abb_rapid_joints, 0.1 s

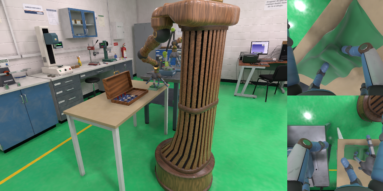R joints 72 103 -115 108 95 -62 -36, 592 -491 251, 0 0 -100, 38 93 0, 60, tips 0 -40 179, 146 0 157, 0 40 178, -147 0 157. L joints -12 67 -100 53 76 -68 2, 649 -228 19, 1 0 -100, -38 92 0, 62, tips 0 40 178, 146 0 157, 0 -42 178, -146 0 157. Torso joints 466. Base. Camera -815 1125 641, 74 -57 -35, -62 -78 -4
T_ROB_R: MoveAbsJ [71.7,102.8,-115.2,108.1,94.9,-62.5,-35.6], vmax, fine, tool0;
T_ROB_R: g_MoveTo 60.2;
T_ROB_R: Set_thumb [0.0,-39.7,178.8];
T_ROB_R: Set_index [145.7,0.0,157.3];
T_ROB_R: Set_middle [0.2,40.1,178.5];
T_ROB_R: Set_ring [-146.5,0.0,156.9];
T_ROB_L: MoveAbsJ [-11.8,67.1,-100.1,53.2,76.1,-68.5,2.1], vmax, fine, tool0;
T_ROB_L: g_MoveTo 62.5;
T_ROB_L: Set_thumb [0.0,40.1,178.5];
T_ROB_L: Set_index [146.1,-0.4,157.4];
T_ROB_L: Set_middle [0.0,-42.0,178.4];
T_ROB_L: Set_ring [-146.4,0.0,157.1];
Set_torso [466.1];
Set_base [0.0,0.0,0.0];

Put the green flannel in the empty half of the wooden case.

T_ROB_R: g_MoveTo 60.1;
T_ROB_R: Set_thumb [0.0,-39.7,178.5];
T_ROB_R: Set_index [145.7,0.0,157.2];
T_ROB_R: Set_middle [0.2,40.2,178.4];
T_ROB_R: Set_ring [-145.9,0.0,157.2];
T_ROB_L: MoveAbsJ [-11.8,67.0,-100.1,53.1,76.1,-68.3,2.0], vmax, fine, tool0;
T_ROB_L: g_MoveTo 55.5;
T_ROB_L: Set_thumb [0.0,36.0,178.5];
T_ROB_L: Set_index [146.1,-0.4,157.3];
T_ROB_L: Set_middle [0.0,-38.0,178.4];
T_ROB_L: Set_ring [-146.3,0.0,157.2];
